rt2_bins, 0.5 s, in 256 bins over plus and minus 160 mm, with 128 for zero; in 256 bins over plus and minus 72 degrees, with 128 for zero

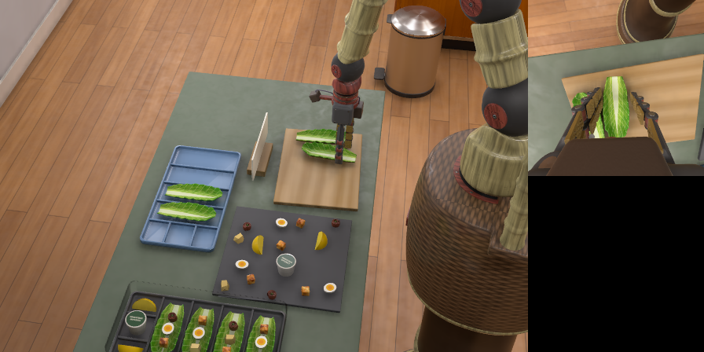R 443 -242 905, 0 0 -100, -12 99 0, 58. Base. Camera 46 1314 2316, 27 -67 -69, -93 -37 -1

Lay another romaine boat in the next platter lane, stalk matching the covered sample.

0 128 128 127 128 128 128 143 128 128 128
